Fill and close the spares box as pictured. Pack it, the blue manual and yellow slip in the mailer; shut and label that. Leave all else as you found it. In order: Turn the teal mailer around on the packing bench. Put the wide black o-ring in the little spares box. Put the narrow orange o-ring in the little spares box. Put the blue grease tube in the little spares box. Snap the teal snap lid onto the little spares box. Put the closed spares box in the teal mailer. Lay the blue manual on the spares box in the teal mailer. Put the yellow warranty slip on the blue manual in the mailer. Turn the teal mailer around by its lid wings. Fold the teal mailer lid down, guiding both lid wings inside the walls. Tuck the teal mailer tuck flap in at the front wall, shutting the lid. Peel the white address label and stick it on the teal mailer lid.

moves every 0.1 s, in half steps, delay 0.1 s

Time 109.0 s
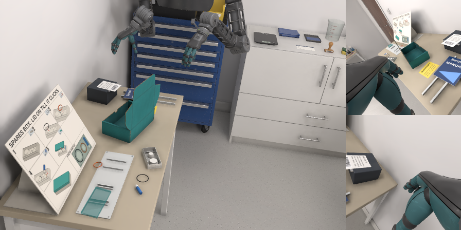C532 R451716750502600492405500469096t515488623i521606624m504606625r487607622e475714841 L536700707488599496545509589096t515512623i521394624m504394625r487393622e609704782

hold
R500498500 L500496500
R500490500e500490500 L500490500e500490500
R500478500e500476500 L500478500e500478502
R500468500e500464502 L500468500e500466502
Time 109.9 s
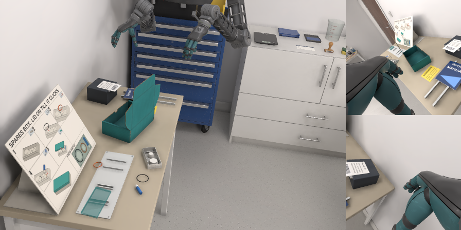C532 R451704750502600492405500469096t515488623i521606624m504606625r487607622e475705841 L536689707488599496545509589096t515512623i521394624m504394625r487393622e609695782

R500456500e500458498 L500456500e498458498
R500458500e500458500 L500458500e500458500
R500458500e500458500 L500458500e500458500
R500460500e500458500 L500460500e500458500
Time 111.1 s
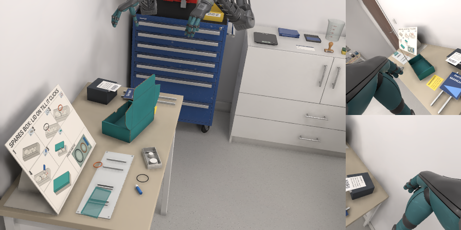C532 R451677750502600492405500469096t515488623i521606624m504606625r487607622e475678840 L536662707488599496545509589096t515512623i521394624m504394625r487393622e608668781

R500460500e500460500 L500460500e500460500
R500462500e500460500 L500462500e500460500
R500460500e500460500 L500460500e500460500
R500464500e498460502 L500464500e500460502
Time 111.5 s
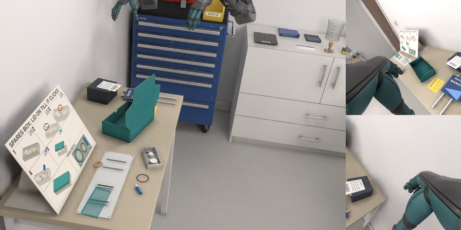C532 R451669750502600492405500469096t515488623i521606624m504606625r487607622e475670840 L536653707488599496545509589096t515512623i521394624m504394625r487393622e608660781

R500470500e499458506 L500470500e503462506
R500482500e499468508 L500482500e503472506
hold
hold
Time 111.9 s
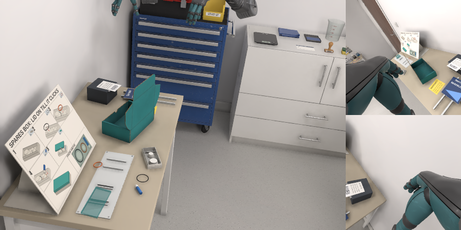C532 R452663750502600492405500469096t515488623i521606624m504606625r487607622e475661841 L536648707488599496545509589096t515512623i521394624m504394625r487393622e609652782

hold
hold
hold
R527534483497492507500t500505501i500495501m500494500r500494500e464500515 L508532519487494506500
R554570472492482512500t500512501i500488501m500488500r500488500e447500532 L517564536474488511500
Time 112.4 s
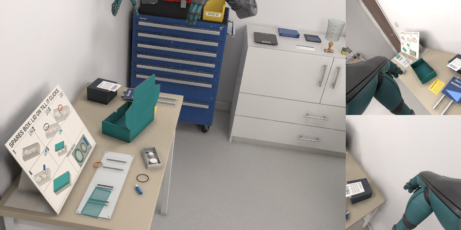C532 R451663750502600492405500469096t515488623i521606624m504606625r487607622e475661841 L536648707488599496545509589096t515512623i521394624m504394625r487393622e609652782

R568586494489476508500t500512501i500486501m500488500r500488500e428494552 L519584549470486514500
R572580515484470501500t500512500i500489500m500488500r500488500e423486569 L518580545468486516500
R568568540481468495500t500512500i500489500m500488500r500488500e431472592 L517576550468484516500
R566560561482468489500t500512500i500489500m500488500r500488500e441460602 L521574559470482514500
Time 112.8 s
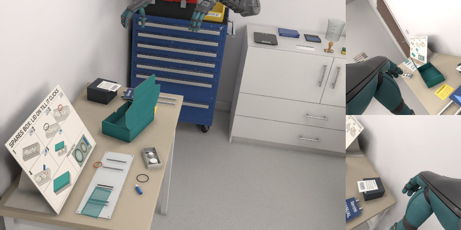C532 R464679747498599484412491454075t515502624i521591626m504592625r488593622e461660851 L539663714480594474534532589096t515512623i521394624m504394625r487393622e618656809

R565552567481466487500t500512500i500489500m500488500r500488500 L523564569470482514500
R565550565483466487500t500511500i500488500m500488500r500488500 L521552571472484515500
R568552561490464488500t500510500i500493500m500489500r500490500 L513530550483490509500
R566552551494466491500t500504500i500494500m500495500r500495500 L505510517
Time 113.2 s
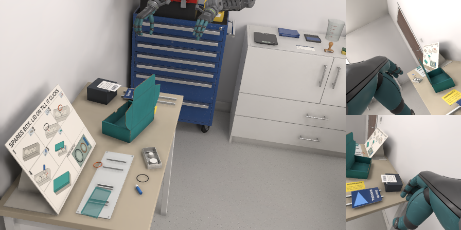C532 R479691760511596472425490435045t515516624i521576626m504577625r488577622e449651871 L544676727474584452518553583096t515512623i521394624m504394625r487393622e614653844

R542532527497478494500t500502500m500497500r500497500
hold
R500500502t500508498i500495498m500496499
Rt500503499i500498499m500499499
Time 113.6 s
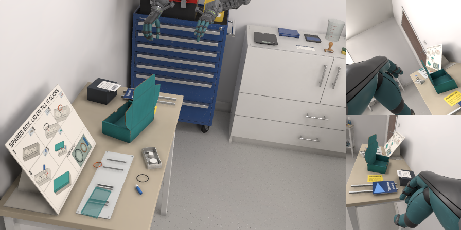C532 R488699767519594472436491424034t515521625i521570626m504570625r488571622e444646876 L544677729474582449516556582096t515512623i521394624m504394625r487393622e612652849

Rt500499500i500501500m500501500
Rt500498501m500502501 B502500498
B506500494
B511500489
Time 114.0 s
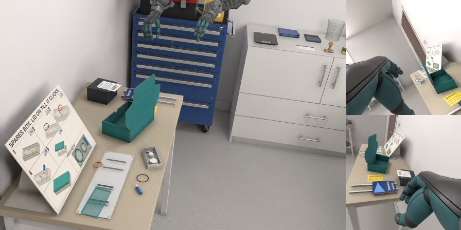C532 R488699767519594473436491424031t515523624i521570625m504570625r488570622e444646876 L544677729474582449516555582096t515512623i521394624m504394625r487393622e612652849

L500500498 B516500484
R500500498 B521500480
B526501476
B530502472
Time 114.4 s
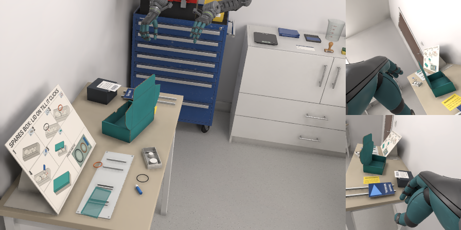C532 R484699763518594472432491427031t515524624i521570625m504570626r488570622e445646873 L538677722472582450519555581096t515512623i521394624m504394625r487393622e611652839

B534502468
B539503464
B544505460
B548507457
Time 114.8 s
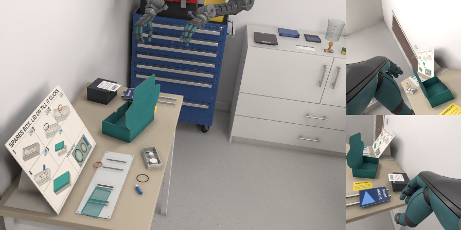C532 R476699753515594470426491434031t515524624i521570625m504570626r488570622e448646866 L526678707467582453527555579096t515512623i521394624m504394625r487393622e610652816

B551509454
B555512451
B558515448
B561517446
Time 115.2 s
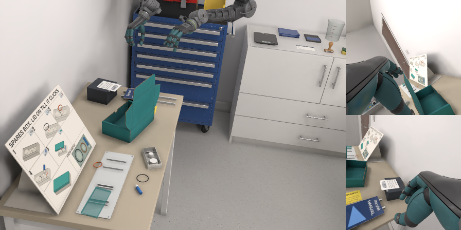C532 R466699738511594468417491444031t515524624i521570625m504570626r488570622e453646854 L509678686461582458537555574096t515512623i521394624m504394625r487393622e607652782

B564521444
B565525443
B566528442
B566531440
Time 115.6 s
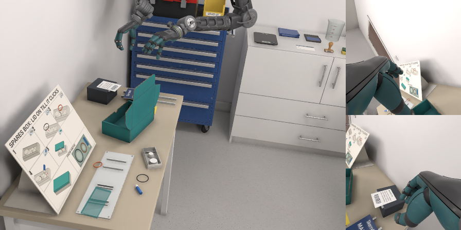C532 R454699719506594467409491459031t515524624i521570625m504570626r488570622e461646836 L488677661455582465549556567096t515512623i521394624m504394625r487393622e601652740

B565535439
B564539439
B562541440
B560543440
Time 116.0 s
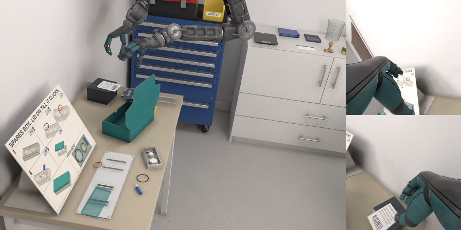C532 R443699700500594466403491476031t515524624i521570625m504570626r488570622e472646814 L466677636449582474561555557096t515512623i521394624m504394625r487393622e591652694

B556546441
B553547442
B550547443
B545548444
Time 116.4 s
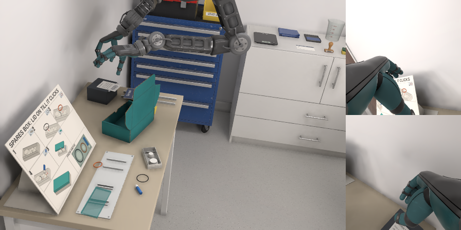C532 R435699682494594467401491494031t515524624i521570625m504570626r488570622e483646789 L447677615446582483570555545096t515512623i521394624m504394625r487393622e579652649

B541548447
B537546449
B533544452
B529542455
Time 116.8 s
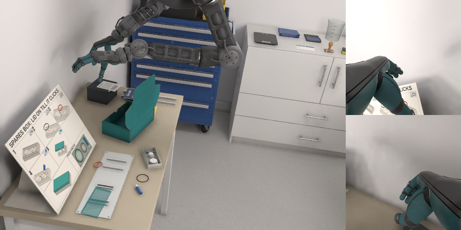C532 R429699667488594468401491510031t515524624i521570625m504570626r488570622e495646765 L430677599443582492576556533096t515512623i521394624m504394625r487393622e567652612

B525540458
B521537461
B518533465
B515529469
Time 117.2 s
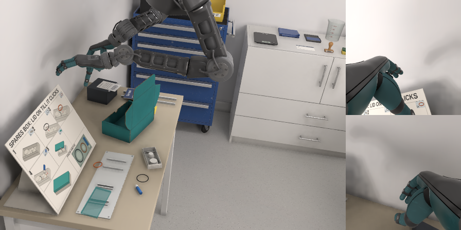C532 R427699656484594470403491523031t515524624i521570625m504570626r488570622e504646745 L419677589443582500580556523096t515512623i521394624m504394625r487393622e556652584

B512526473
B510522477
B508518481
B505514486
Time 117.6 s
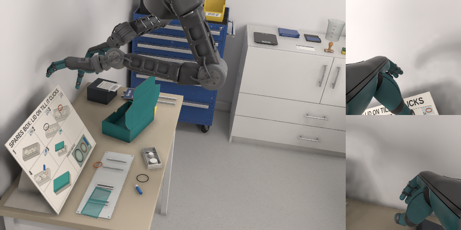C532 R426699650482594472405491531031t515524624i521570625m504570626r488570622e510646732 L412677584443582505582555516096t515512623i521394624m504394625r487393622e548652567

B503509491
B502504495
hold
hold
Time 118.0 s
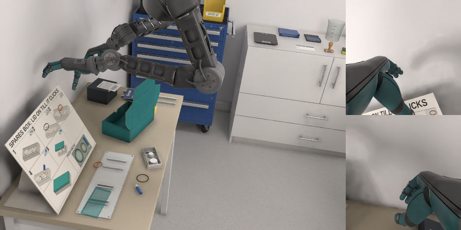C532 R426699648481594472406491534031t515524624i521570625m504570626r488570622e513646728 L410677583443582506582556514096t515512623i521394624m504394625r487393622e546652561

hold
hold
R519514480499486506500
R540530460497470515500
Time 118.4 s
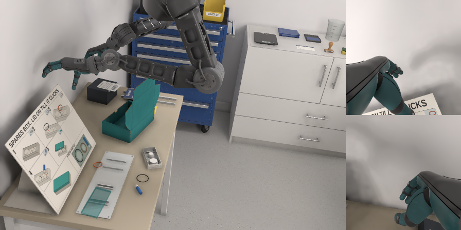C532 R426699648481594472406491534031t515524624i521570625m504570626r488570622e513646728 L410677583443582506582556514096t515512623i521394624m504394625r487393622e546652561

R547536457497464515500
R543536460496464513500
R538534461498464511500
R538534461498462511500
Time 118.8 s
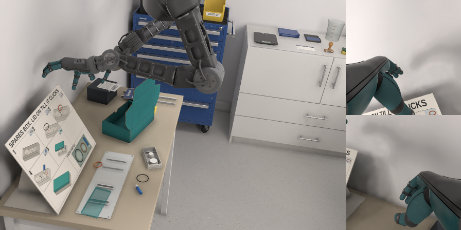C532 R434706640479592466402481511031t515524624i521570625m504570626r488570622e512644732 L410677583443582506582555514096t515512623i521394624m504394625r487393622e546652561

R534532461498462509500e466504516
R532532464499462506500
R528532464499460506500
R528532462499460504500
